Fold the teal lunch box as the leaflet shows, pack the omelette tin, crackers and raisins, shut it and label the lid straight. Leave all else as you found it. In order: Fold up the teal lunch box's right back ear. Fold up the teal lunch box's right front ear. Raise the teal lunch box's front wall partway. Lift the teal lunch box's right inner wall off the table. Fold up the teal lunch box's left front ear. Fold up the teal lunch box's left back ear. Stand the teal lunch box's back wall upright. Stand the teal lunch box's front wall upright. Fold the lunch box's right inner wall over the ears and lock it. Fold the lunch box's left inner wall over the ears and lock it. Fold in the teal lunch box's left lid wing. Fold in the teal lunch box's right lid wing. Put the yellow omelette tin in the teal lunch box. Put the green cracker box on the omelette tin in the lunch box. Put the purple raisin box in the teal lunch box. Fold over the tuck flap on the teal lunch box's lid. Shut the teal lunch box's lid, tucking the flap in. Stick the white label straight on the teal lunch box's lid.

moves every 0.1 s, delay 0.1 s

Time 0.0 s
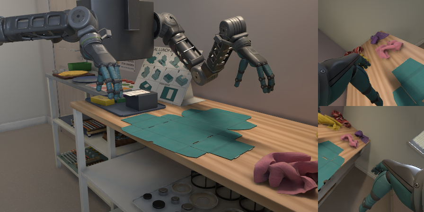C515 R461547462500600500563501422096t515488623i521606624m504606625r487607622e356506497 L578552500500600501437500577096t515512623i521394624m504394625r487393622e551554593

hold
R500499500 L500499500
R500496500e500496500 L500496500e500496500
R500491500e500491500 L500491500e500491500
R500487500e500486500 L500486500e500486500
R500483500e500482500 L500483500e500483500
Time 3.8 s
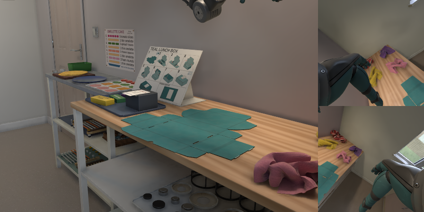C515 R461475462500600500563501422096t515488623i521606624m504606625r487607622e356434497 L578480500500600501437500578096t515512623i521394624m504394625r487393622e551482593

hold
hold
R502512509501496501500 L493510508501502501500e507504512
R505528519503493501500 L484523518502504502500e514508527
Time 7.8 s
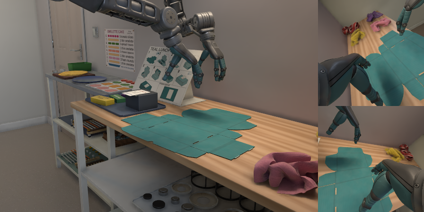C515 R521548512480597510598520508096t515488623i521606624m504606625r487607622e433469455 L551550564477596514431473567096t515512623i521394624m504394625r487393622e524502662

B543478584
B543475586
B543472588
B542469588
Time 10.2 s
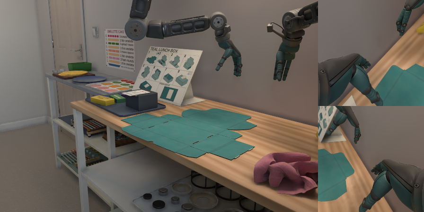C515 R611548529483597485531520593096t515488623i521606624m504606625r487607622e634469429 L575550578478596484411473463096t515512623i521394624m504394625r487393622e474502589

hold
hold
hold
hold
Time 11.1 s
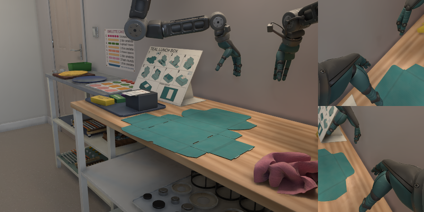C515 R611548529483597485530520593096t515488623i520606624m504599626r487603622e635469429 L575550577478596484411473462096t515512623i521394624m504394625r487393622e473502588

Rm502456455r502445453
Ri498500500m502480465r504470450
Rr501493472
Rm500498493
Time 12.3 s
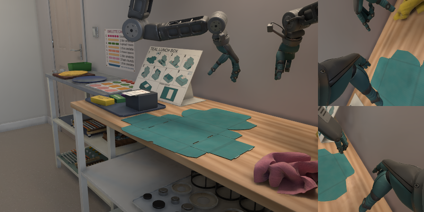C515 R611548529483597485530520593072t515488623i516606624m506543575r490540566e635469429 L563552554467593517407471478096t515512623i521394624m504394625r487393622e474504581

L456513447516516506500e494502480
L450516456510516503500e483496494
L444518467498516498500e466485515
L438519477488516494500e454473534
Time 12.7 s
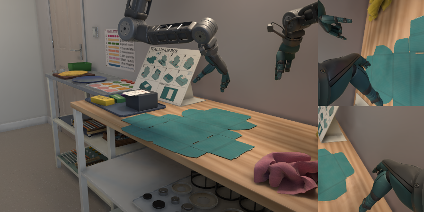C515 R611548529483597485530520593072t515488623i516606624m506543575r490540566e635469429 L544558534469586541405469495096t515512623i521394624m504394625r487393622e470505574

L436520485483515492500e453465545
L438521490482515491500e461461547
L443520493483516491500
L451517496483516492500
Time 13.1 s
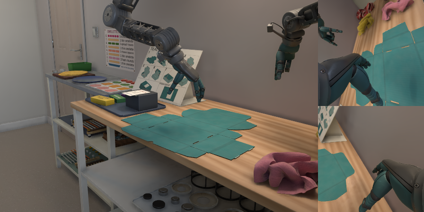C515 R611548529483597485530520593072t515488623i516606624m506543575r490540566e635469429 L519566527488596526404482522096t515512623i521394624m504394625r487393622e452492589

L462514498483516492500
L475509500486513494500
L488504500492507497500
hold
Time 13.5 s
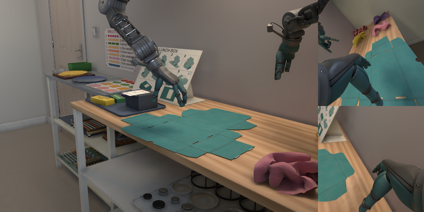C515 R611548529483597485530520593072t515488623i516606624m506543575r490540566e635469429 L505571525501600506410499543096t515512623i521394624m504394625r487393622e445479602

L501500499
hold
hold
R498500500500501501500
R495501501501503503500
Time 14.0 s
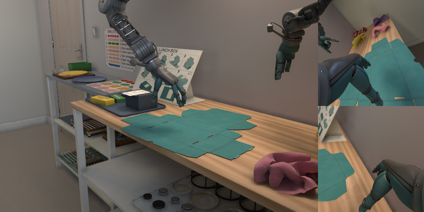C515 R611548529483597485531520593072t515488623i516606624m506543575r490540566e635469429 L505572525502600505410499543096t515512623i521394624m504394625r487393622e445478603

R491502501501504506500
R488502501501506509500e500500501
R485502502501509511500e501499501
R482502502501511513500e500500501
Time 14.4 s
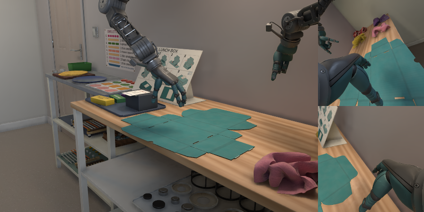C515 R607549530472595488535522591072t515488623i516606624m506543575r490540566e634469429 L505571525502600505410499543096t515512623i521394624m504394625r487393622e445478603

R477502502501513516500e499502500
R475502503501515519500e499502500
R473501503501518522500e498502500
R472499504500520524500e499501500
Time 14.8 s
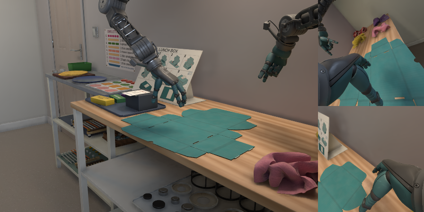C515 R596549531449586497546531583072t515488623i516606624m506543575r490540566e634470429 L505571525502600505410499543096t515512623i521394624m504394625r487393622e445478603

R471498504498521526500e499502501
R471497504497523528500e499502501
R472496504496525530500e499502500
R473495504494527531500e498502500
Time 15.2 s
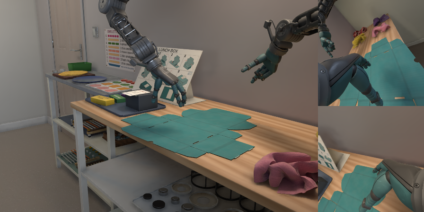C515 R583547533422561515554553565072t515488623i516606624m506543575r490540566e634471429 L505572525502600505410499543096t515512623i521394624m504394625r487393622e445478603

R476494505492528533500e498503501
R477495505490529535500e498503501
R481495504489530536500e498503500
R484496503487531537500e498502500
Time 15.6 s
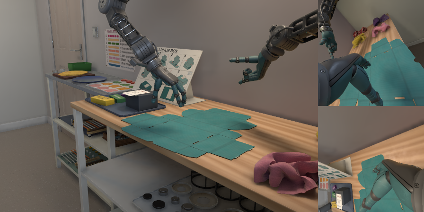C515 R573544536414524544542584535072t515488623i516606624m506543575r490540566e633472430 L505571525502600505410499543096t515512623i521394624m504394625r487393622e445478603

R488498502485532539500e498502500
R491500501484532540500e498502500
R493502499483532540500e498503500
R495505497482532540500e498503500
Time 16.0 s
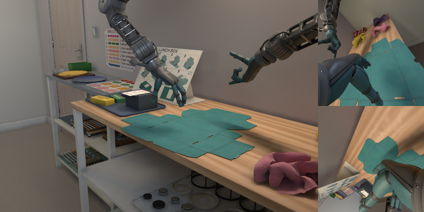C515 R569542538438496578497600503072t515488623i516606624m506543575r490540566e632473430 L505572525502600505410499543096t515512623i521394624m504394625r487393622e445478603

R497508495481532540500e498502500
R499511493480532540500e498502501
R500514491480531539500e498503500
R501516488481531539500e498503500
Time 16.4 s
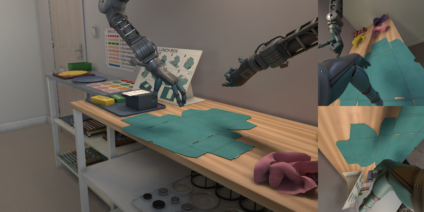C515 R570546537483499599442581491072t515488623i516606624m506543575r490540566e631474430 L505571525502600505410499543096t515512623i521394624m504394625r487393622e445478603

R501517486481531538500e498502500
R500518484482531537500e498502500
R500520482482530535500e498502500
R499520480483529534500e498502500
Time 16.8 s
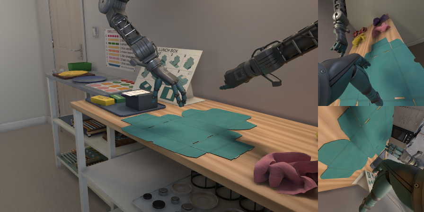C515 R572554531521528594408539509072t515488623i516606624m506543575r490540566e630475430 L505572525502600505410499543096t515512623i521394624m504394625r487393622e445478603

R499519479484528532500e498502500
R498519479485528530500e498502500
R497518478486527528500e498502500
R497516478488526526500e498501500
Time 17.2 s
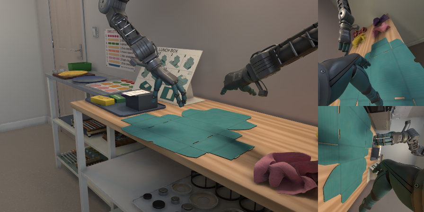C515 R572563521535561571410502543072t515488623i516606624m506543575r490540566e629476429 L505571525502600505410499543096t515512623i521394624m504394625r487393622e445478603

R497515479489524523500e499501500
R497513481490522521500e499501500
R498512482491521518500e499502500
R498510483492519516500e499501499
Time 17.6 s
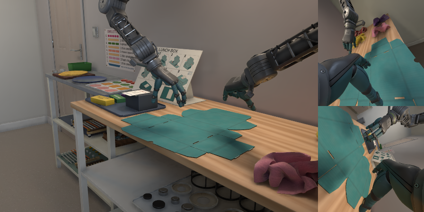C515 R571570512532582548431485571072t515488623i516606624m506543575r490540566e629476429 L505572525502600505410499543096t515512623i521394624m504394625r487393622e445478603

R498509485493517514500e499501500
R498508487495514511500e499501500
R499506489496512509500e499501500
R499504491496510507500
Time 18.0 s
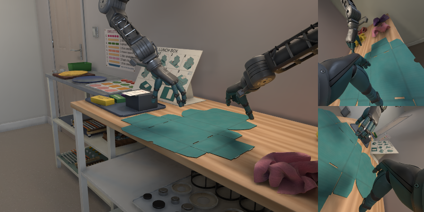C515 R570574505526591533453482586072t515488623i516606624m506543575r490540566e628477429 L505572525502600505410499543096t515512623i521394624m504394625r487393622e445478603

R499503493497507505500
R499502496499504503500
hold
hold
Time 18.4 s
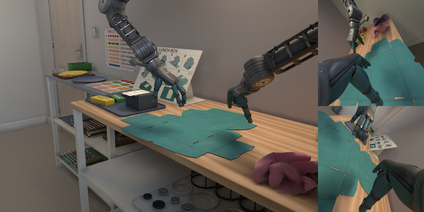C515 R569575502522594527462482591072t515488623i516606624m506543575r490540566e628477429 L505571525502600505410499543096t515512623i521394624m504394625r487393622e445478603

R500502500499500500500t500501500i500499500 L500502500
R500512499499501500500t500512501i500489501e499507507 L500512499
R500524499499502500500t500512501i500488501 L499524497
R500537498498503500500t500513499i500485495 L499537497
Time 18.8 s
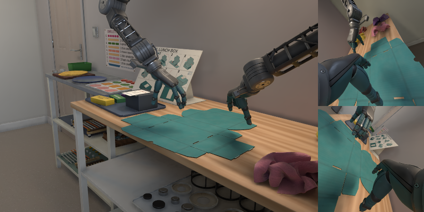C515 R569579502523594526463483591061t515494624i516598625m506543575r490540566e627478430 L505575525502600505410499543096t515512623i521394624m504394625r487393622e445479602

R500543498498503500500t500511493i500486487 L499543497
R500537499498502500500t500513486i500486483 L500537499e510516487
R501525500498502500500t501511484i500495491 L499526499e508511492
R500515500t500505491i500496495 L500517500
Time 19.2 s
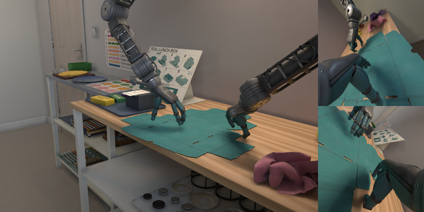C515 R569594501524594523466486593035t515511615i516579610m506543575r490540566e622486435 L505590524502600505410499543096t515512623i521394624m504394625r487393622e449486596

R500509499t499502498i500499500 L500512500
R500504500t500507500i501492498m500500498r500500498 L500509500
R501503500t502514498i502487495m500500497r500500497 L499511501
Rt503516497i503486494m500500497r500500497 L499515501m501498501
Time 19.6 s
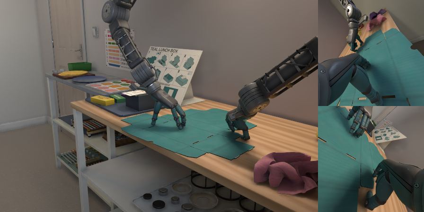C515 R569597501524595522467487594026t514517608i516574608m506543573r490540565e621488436 L505594523503600505410501543096t515512623i521394624m503395624r487393622e450488594

Rt502497499i499506500m500500501r500500502 L499517502
Rt501490500i498511503 L499517503501500503500
Rt502487500 Lm503496503
Rt502489500m500500501 Lt503496502m504496503
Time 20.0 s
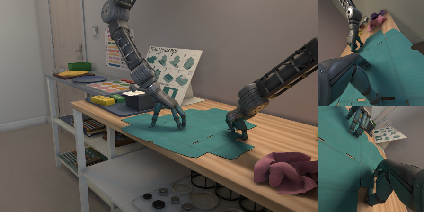C515 R569597502524595522467486594023t515521606i516575607m506543573r490540566e620488437 L506594523505600504410503543096t513515622i521394624m502397623r487393622e450488593

Rt502491500 Lm504495503
R502501497 Lt503495502m504494503
R500501499 Lt503494502
R498501501t503495499 L498517503t504494502m504492503
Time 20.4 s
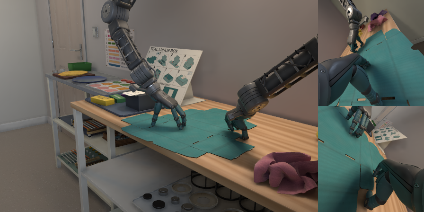C515 R569597502524595522468486594029t515516607i516577607m506543574r490540566e620488437 L506594523505600504410503543096t514515622i521394624m503397624r487393622e450488593

R496501502
R495500504501500500500 Lt504493503m505491503
R497495502507500502500t504498499 Lt504492503m505490502
R499488500514500504500t504499498e503497499 Lt504492503
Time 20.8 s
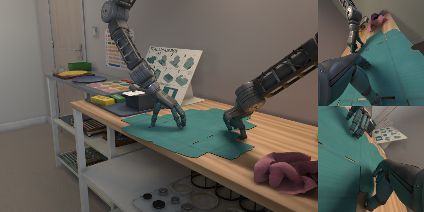C515 R567597504524595522467486594032t515513608i516577608m506543574r490540566e620489437 L506594523506600504410504543096t514514622i521394624m503397625r487393622e449488594

R498481499518500506500t503501498 Lm505490501
R496476500519500506500t503502497 Lt504493503m505490501
R493474503519500507500t502503497 Lm505489501
R490472507519500507500t502504497 Lt505492503m505488500
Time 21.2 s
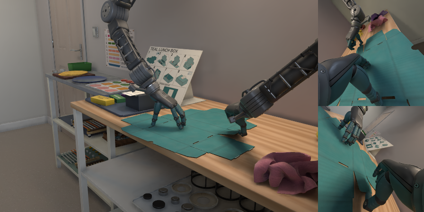C515 R567589504517588544469462587032t516513608i516577608m506543574r490540566e621487436 L505594523506600503410504542096t515513622i521394624m504397626r487393622e449488594

R485472513520500507500
R481475519520501507500t504503497 Lm505487499
R478483524516501506500 Lt505492503m505486499
R478491525509501503500t505498499
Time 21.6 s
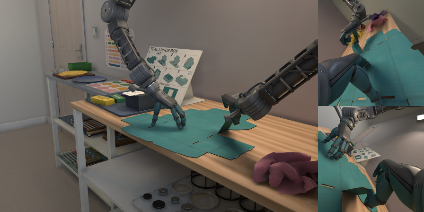C515 R561578509509576565474439575024t515521605i516577608m506543574r490540566e621488437 L505594523506600504409504542096t515512623i521394624m504395626r487393622e449488594

R479502524499500499500t504495500 Lm505487499
R481509522491500497500
R487517517488500496500t500496500
R493522511488500496500t499496500 Lt505494501
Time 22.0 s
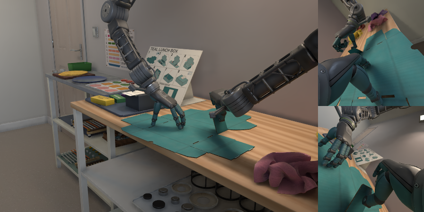C515 R552580519510578562473442577027t520518606i516577608m506543574r490540566e615494442 L505594523505600504409503542096t515511623i521394624m504394625r487393622e449488594

R493524510489500496500t498496500 Lm504487499
R491522512490500497500t498497499 Lm503491499
R491519510490500497500t498498499 Lm502496500
R495515506491500497500 Lt506491503
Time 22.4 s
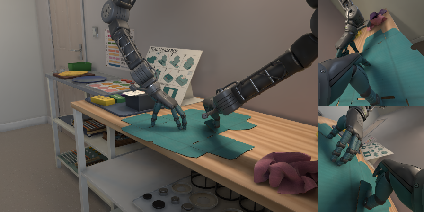C515 R548590524514586550471456585029t517516607i516577608m506543574r490540566e609498445 L505594523503600504410501543096t514514622i521394624m507381623r487393622e450488594

R498508502494500498500 Lt507491503m501503502
R501501499t499499499e502500503 Lm500506503
R506488495 Lt507490503m500508503
R511476490 Lm499510503
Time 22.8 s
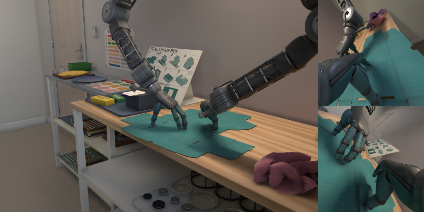C515 R547592525516589543470463588029t516516607i516577608m506543574r490540566e607500447 L505594523503600504410501543096t514514622i520394624m506381623r487393622e450488594

R519470479 Lm499512503
R525470471t501500499 Lt508488504i501500500m499514504
R520472464499500499500 Lm499517504
R508476461498500499500t500501500 Lt508486504i502500500m498519504
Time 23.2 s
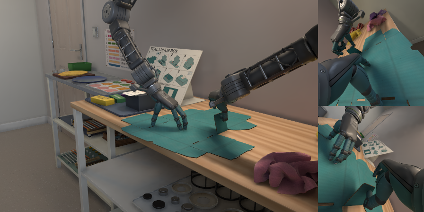C515 R555580516517589543470463588029t516516607i516577608m506543574r490540566e616492438 L506594522504600504410502544096t514515622i520395624m506383623r487393622e450488594

R492486458496500499500 Lt508486504i502499500m498521504
R481495456496500498500e495493484 Lt508485505m498523504
R473500455495500498500e489499488 Lt509484505m498524504
R473503455495500498500e486501489 Lt509483505i503498500m498525504
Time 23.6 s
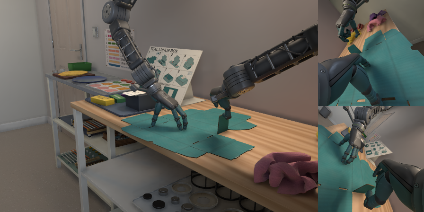C515 R551575498518590538469468590028t516517607i516577608m506543574r490540566e618485428 L506594522504600503410502544096t514516622i520396625m505386623r487393622e450488594

R472507456495500498500e483503490 Lt509483505m499525504
R472511457495500498500e481506493 Li503497499m499525504
R473513460495500499500 Lm499524504
R475514462495500499500 Lt508484505m499523504
